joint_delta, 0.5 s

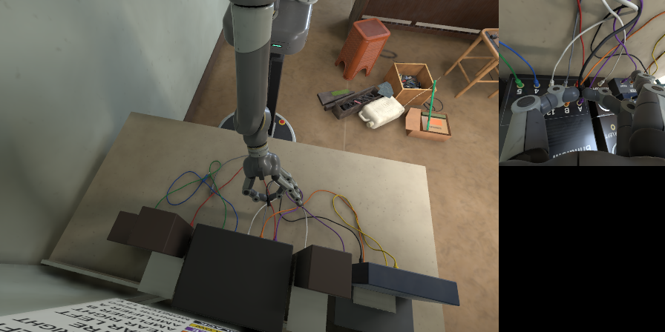R joints -9 45 1 119 -30 -25 -49, 638 169 134, 49 32 -81, -28 94 20, 4, tips 0 -17 158, 30 95 177, 0 11 161, -30 95 176. Torso joints 897. Base. Camera 876 158 863, -42 -10 -90, -22 98 0

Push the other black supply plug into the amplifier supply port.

R490539455441619525514496t500514491i500500500m500477484r500500500 B500500500
